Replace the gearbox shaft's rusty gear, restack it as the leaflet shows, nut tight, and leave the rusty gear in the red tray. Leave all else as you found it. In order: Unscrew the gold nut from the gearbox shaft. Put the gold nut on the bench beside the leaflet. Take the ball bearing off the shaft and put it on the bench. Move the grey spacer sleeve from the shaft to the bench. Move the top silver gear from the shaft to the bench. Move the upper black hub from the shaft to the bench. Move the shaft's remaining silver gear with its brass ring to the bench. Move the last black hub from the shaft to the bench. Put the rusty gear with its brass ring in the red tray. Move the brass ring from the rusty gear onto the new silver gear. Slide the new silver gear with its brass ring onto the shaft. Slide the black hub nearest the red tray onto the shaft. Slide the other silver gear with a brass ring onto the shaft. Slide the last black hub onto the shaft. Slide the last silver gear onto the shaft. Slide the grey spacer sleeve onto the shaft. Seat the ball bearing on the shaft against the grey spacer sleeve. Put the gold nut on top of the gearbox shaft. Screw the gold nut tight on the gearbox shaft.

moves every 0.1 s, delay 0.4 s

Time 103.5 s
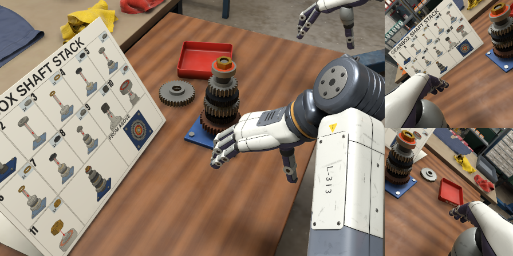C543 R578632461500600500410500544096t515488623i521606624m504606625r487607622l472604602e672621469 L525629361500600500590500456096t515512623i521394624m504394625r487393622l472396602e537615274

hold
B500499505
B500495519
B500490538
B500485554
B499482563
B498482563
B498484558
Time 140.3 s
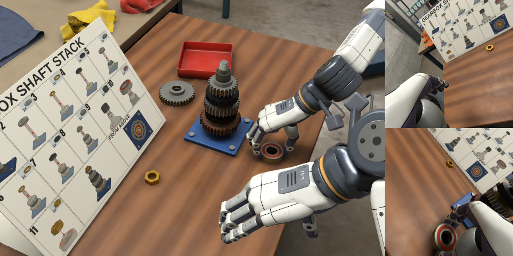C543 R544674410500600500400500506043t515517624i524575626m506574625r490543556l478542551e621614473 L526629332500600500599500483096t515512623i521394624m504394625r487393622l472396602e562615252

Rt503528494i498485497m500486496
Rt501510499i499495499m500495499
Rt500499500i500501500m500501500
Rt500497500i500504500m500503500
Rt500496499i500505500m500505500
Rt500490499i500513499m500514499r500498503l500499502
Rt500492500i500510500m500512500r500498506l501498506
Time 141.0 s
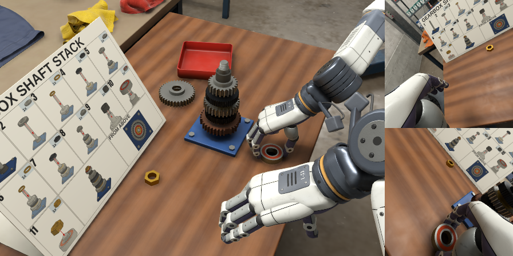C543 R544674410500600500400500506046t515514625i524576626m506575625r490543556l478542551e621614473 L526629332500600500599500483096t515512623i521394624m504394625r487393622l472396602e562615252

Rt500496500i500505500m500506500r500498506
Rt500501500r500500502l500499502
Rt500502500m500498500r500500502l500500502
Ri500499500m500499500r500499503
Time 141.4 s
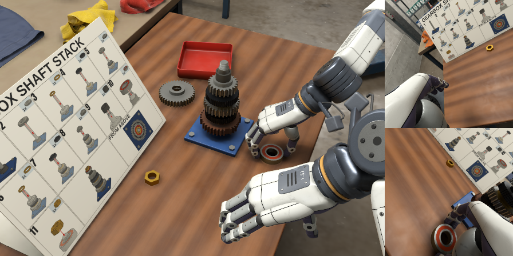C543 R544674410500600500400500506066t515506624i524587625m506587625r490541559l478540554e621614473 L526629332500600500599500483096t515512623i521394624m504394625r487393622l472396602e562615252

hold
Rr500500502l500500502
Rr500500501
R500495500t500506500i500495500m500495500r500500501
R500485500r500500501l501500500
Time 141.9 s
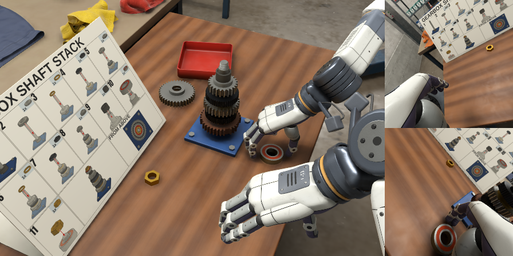C543 R544674410500600500400500506065t515507624i524587625m506587625r490540564l478539558e621614473 L526629332500600500599500483096t515512623i521394624m504394625r487393622l472396602e562615252

R499471501500501500500i500495500m500495500e499485502
R499460501500503500500t500505500i500495500m500495500
R497452502500505500500i500495500m500495500
R494447504500505500500t500501500i500499500m500499500
R490446506500505500500t500508499i499496499m500496499r500500498l500500499
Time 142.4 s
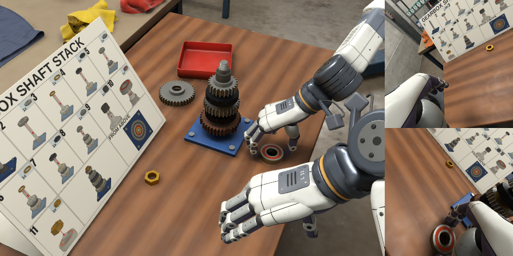C543 R544670410500600500400500506056t515512624i524582625m506582625r490540566l479539559e621612473 L526629332500600500599500483096t515512623i521394624m504394625r487393622l472396602e562615252

R487446509500506500500t500503500i500498500m500498500r500501500l500499500
R483448511500506499500t501509499i500494499m500494499r500501498l500500499
R479450515500506499500t500497500i500501500m500501500r500500501l500500501
R474454518500506500500
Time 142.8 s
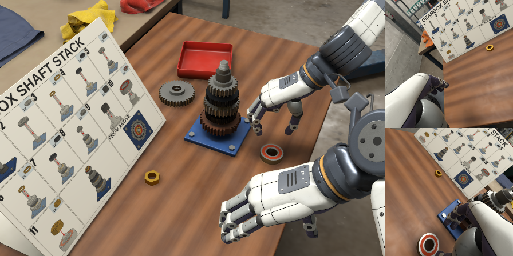C543 R542651411500600500401500512048t515515624i524578625m506578625r490540566l479539559e620604473 L526629332500600500599500483096t515512623i521394624m504394625r487393622l472396602e562615252

R470459522500506500500t499495501
R466469524500505500500
R463481526500505500500
R467498523501505500500e487495491
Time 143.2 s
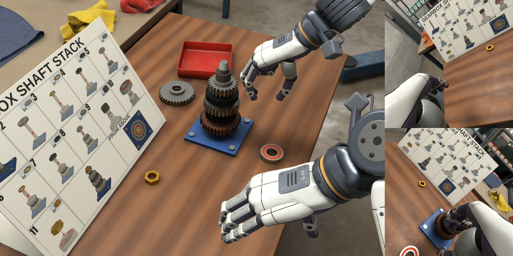C543 R535631416500600500402500520040t515520624i524575625m506575625r490540565l479539559e615597471 L526629332500600500599500483096t515512623i521394624m504394625r487393622l472396602e562615252

R474514519501504501500
R483525512501503501500
R491530507500503501500
R497526502
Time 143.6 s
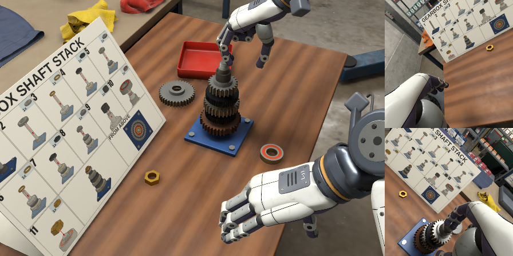C543 R522620426501600500404501527045t515516625i523577625m506577625r490540566l479539560e610593467 L526629332500600500599500483096t515512623i521394624m504394625r487393622l472396602e562615252

R500520500
R501512500
R500506500
hold
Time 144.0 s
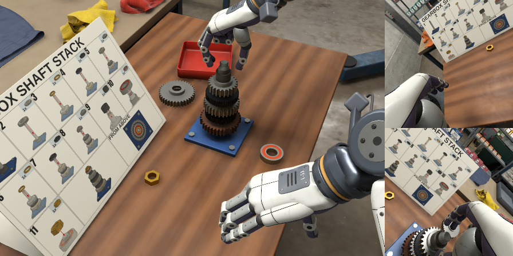C543 R516630430500600500405500531045t515516625i523577625m506577625r490540566l479539560e609597467 L526629332500600500599500483096t515512623i521394624m504394625r487393622l472396602e562615252

hold
Rt500513500i500489501m500489501
hold
Rt500513500i500488500m500488500
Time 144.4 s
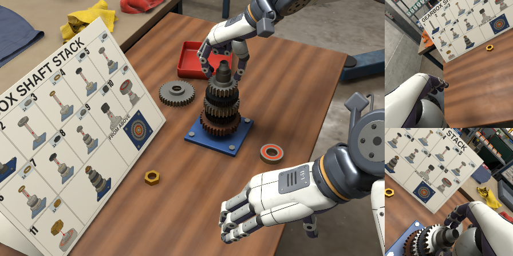C543 R516634430500600500405500531045t515516625i523577625m506577625r490540566l479539560e609598467 L526629332500600500599500483096t515512623i521394624m504394625r487393622l472396602e562615252

Rt501502499i500500499m500500499
Rt501509497i499497498m500497497r500500498l500500498
Rt502517494i499494497m500494496r500500497
Rt502520494i499491498m500492497r500500497l501500497
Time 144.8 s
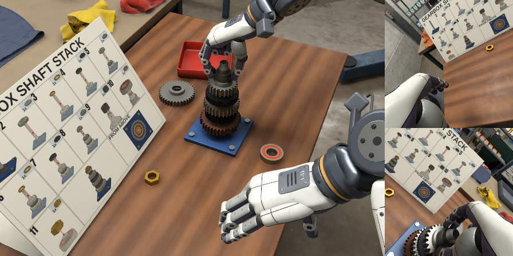C543 R516634430500600500405500531029t515525625i524568626m506569626r490540566l479539560e609598467 L526629332500600500599500483096t515512623i521394624m504394625r487393622l472396602e562615252

Ri499490498m500490497r500500497
Rr500500497l501501497
Rr500500497
Rt502519495r500500497l500500498
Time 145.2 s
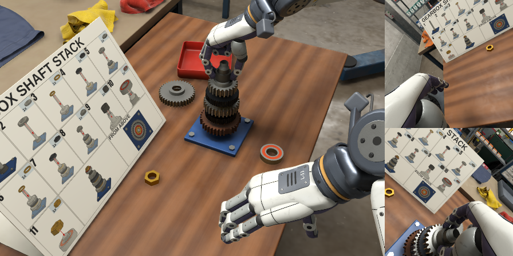C543 R516634430500600500405500531027t515526624i524568625m506569625r490540563l479539558e609598467 L526629332500600500599500483096t515512623i521394624m504394625r487393622l472396602e562615252

Ri499491498r500500497l500500498
hold
Rr500501498l500501498
R500498500
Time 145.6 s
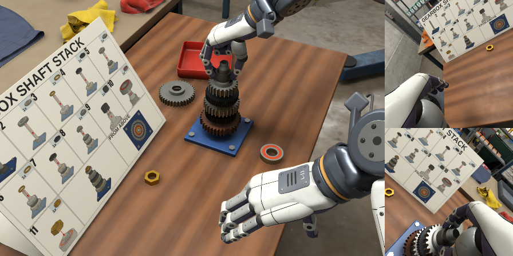C543 R516634430500600500405500531027t515526624i524567625m507568625r490540560l479540555e609598467 L526629332500600500599500483096t515512623i521394624m504394625r487393622l472396602e562615252

R500494500
R500489500t503520494r499501499l500501499
R500485500
R500482500
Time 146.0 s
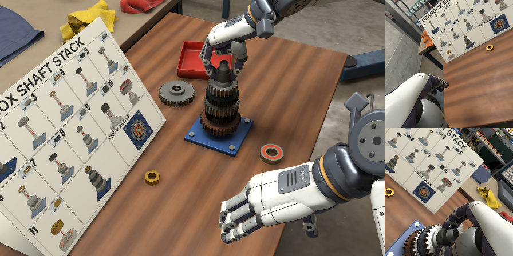C543 R516634430500600500405500531027t514526624i524567625m507568625r491541557l479541552e609598467 L526629332500600500599500483096t515512623i521394624m504394625r487393622l472396602e562615252

R500476499i498491497m499494497r500502499
R500472497
R502478488500498500500
R506491478500497499500
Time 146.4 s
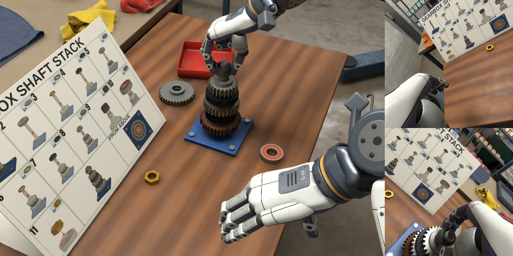C543 R516629430500600500405500531026t515526624i524567626m507566625r490542557l478542551e609596467 L526629332500600500599500483096t515512623i521394624m504394625r487393622l472396602e562615252

R510507464500495499500
R511519457500495500500
R512531454500494500500
R512538457500493500500
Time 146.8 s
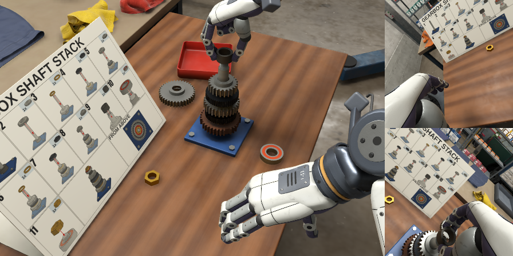C543 R517620426500600500404500529026t515527624i523568625m506567624r490543556l478542551e607593465 L526629332500600500599500483096t515512623i521394624m504394625r487393622l472396602e562615252

R511545460500493500500t501518495i499489497m500493498
R509549465500493500500
R507552472500493500500
R506555477499493500500t501515496i499491498m500494499
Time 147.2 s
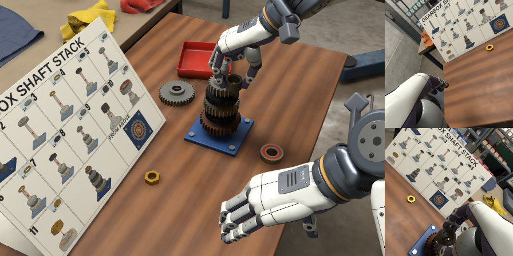C543 R521631409500600500402500522026t515527624i523568625m506567624r490543556l478542551e603597463 L526629332500600500599500483096t515512623i521394624m504394625r487393622l472396602e562615252

R505557484499494500500t501512497i499492498m500496499
R504555490500494500500t501513497m500495499
R502548495500495500500t502515496i498491498m500494498
R500536498t501514497i498492498m500495498
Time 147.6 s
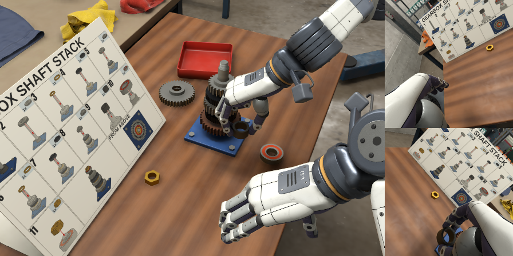C543 R524651397500600500401500512026t515527624i524568625m506567625r490543556l478542551e600606460 L526629332500600500599500483096t515512623i521394624m504394625r487393622l472396602e562615252

R500524499t502516496i498491498m500494498
R500515500t501512497i499492498m500496498
Rt502514496i499491498m500495498
Rt502516496i499490498m500494498
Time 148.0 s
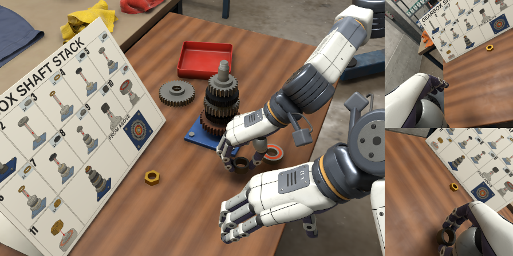C543 R525670394500600500400500506026t515527624i524568625m506567625r490543556l478542551e601614459 L526629332500600500599500483096t515512623i521394624m504394625r487393622l472396602e562615252

Rt502519495i499489497m500493498
hold
Rt502517495
Rt501508498i499495499m500497499
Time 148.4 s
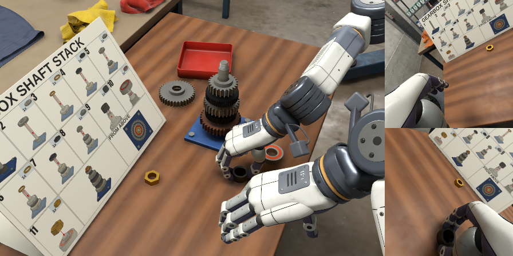C543 R525674394500600500400500506026t515527624i524568625m506567625r490543556l478542551e601616459 L526629332500600500599500483096t515512623i521394624m504394625r487393622l472396602e562615252

Rt500499500i500501500m500501500
R500501500t500498500i500503500m500503500
Rt500496500i500505500m500504500
Rt500491500i500509500m500509500r500498502l500499502
Rt500490500i499509500m500507500r500499504l501498503
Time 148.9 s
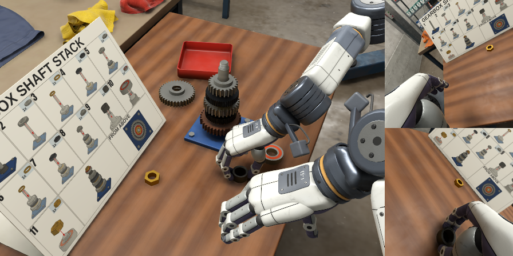C543 R525674394500600500400500506027t515526624i524568625m506568625r490543556l478542551e601616459 L526629332500600500599500483096t515512623i521394624m504394625r487393622l472396602e562615252

Rt501491500i499508500r500497504l501498505
Rr500499505l500499504
Rt501500500i500503500r500500504
Rt500502500r500500504l500500502
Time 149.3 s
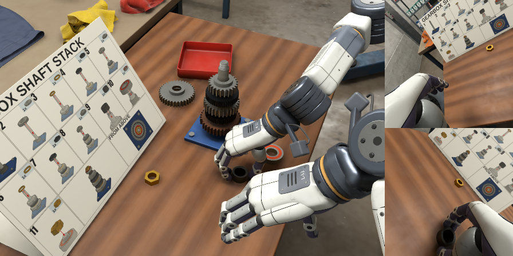C543 R525674394500600500400500506045t514517624i523577625m506576625r490542559l479540554e601616459 L526629332500600500599500483096t515512623i521394624m504394625r487393622l472396602e562615252

Ri501501500r500500502
Rt500506500i500498500m500498500r500500502l501500502
Rt500513499i500494500m500495499r500500499l501500499
R500498500t501514498i500493500m500494499r500500498
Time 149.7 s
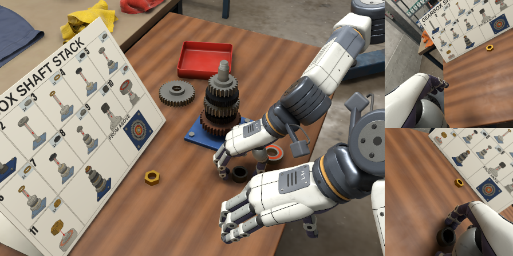C543 R525674394500600500400500506048t515515624i523580625m506577625r490540564l478539557e601616459 L526629332500600500599500483096t515512623i521394624m504394625r487393622l472396602e562615252

R500488500t500502500i500500501m500502500l500500499
R499474502t499484501i500511500m500514501r500500501l500500501
R497459508500503500500t499475501i500517500m500520501r500500502l500500502
R496451516500505500500t500479500
